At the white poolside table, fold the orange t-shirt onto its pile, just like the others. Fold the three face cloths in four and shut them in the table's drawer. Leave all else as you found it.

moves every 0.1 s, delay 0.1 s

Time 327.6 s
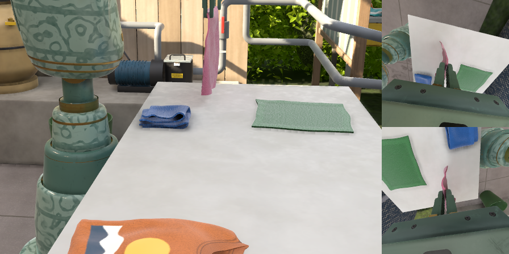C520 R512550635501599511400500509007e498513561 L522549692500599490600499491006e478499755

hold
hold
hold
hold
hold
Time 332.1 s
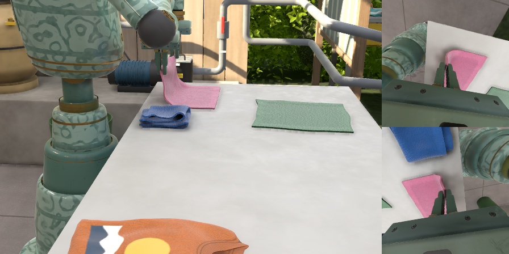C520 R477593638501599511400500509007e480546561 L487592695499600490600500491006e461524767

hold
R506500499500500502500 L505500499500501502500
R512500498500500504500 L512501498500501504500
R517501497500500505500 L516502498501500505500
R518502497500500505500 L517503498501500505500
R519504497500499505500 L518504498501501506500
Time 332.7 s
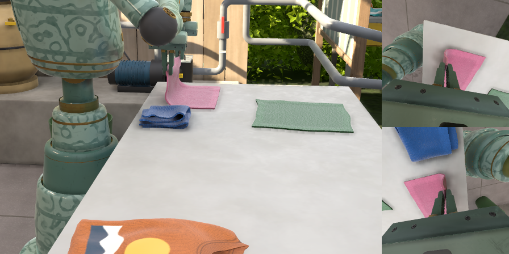C520 R482593638496599510401495509007e481545560 L492592695494599491599505491006e464523765

R519505497500499506500 L519505498501501506500
R520506497500500506500 L520506498501500506500
R520508497500500506500 L520508498501500506500
R520510497500499507500 L519510498501501506500
R519512497501499507500 L518512498502501506500
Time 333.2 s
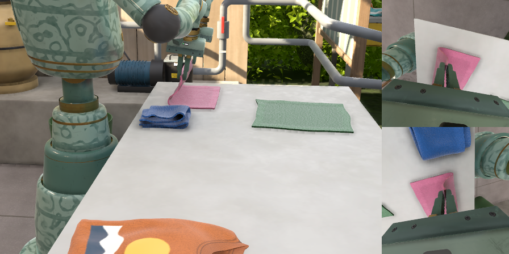C520 R493597636484598510402483508007e483543560 L502596694482598492598517490006e471524757

R517513497501500506500 L517514498502500506500
R516515497500500506500 L516515499501500506500
R514516498500499506500 L514516499501501506500
R512516499500499506500e499507513 L512516499501501506500
R509517499500500505500 L509517499501500505500
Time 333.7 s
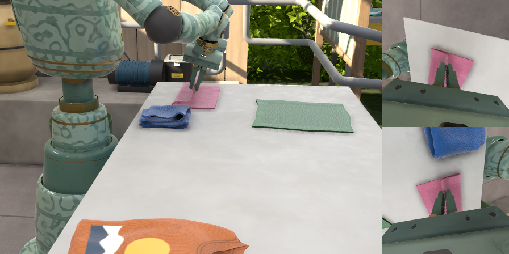C520 R501605635472595510404471507007e484544565 L511604693470595495595529489006e477528745

R507517499500500505500 L507516499501500505500
R505515499500500504500 L505516499502501505500
R503513499500500504500 L503514499501501504500
R501508499 L501508500
R500503500 L500502500
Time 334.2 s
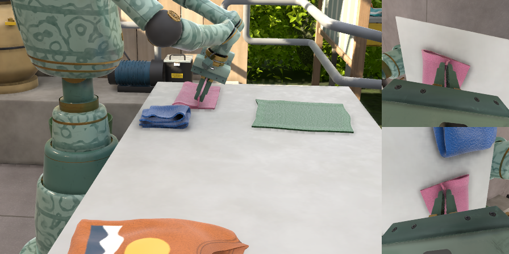C520 R505613635463592510408463506006e484548571 L514612693462592497592538489006e480533732

hold
hold
R503500499 L503501500
R505500499500500500505 L505501500501500500505
R505501500 L504501500
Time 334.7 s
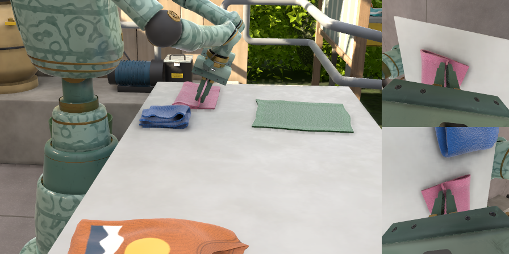C520 R506613635464593510407463507008e484548571 L515612693462592497592537489006e480533731

R502501500500499500510 L502501500500500500514
R501500500 L501500500
R501500500 L501500499500500499500
R504500500499501497500 L505500499500500497500
R507499499499501494500 L508499499500500494500
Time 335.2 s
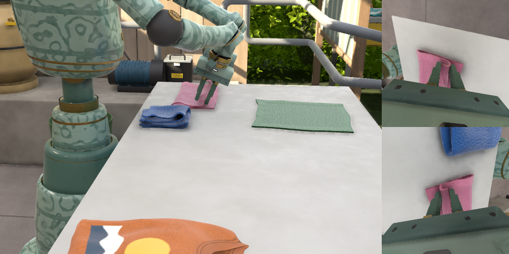C520 R507614635464593510407463506022e484548573 L517613693463593497592537489022e480533729

R509499499499500493500 L509499499500499493500
R509499499499500493500 L509499499500499493500
R509499499499501493500 L510500499499499493500
R510500498498501493500 L510499499499500492500
R509500499498500493500 L509499499500500492500
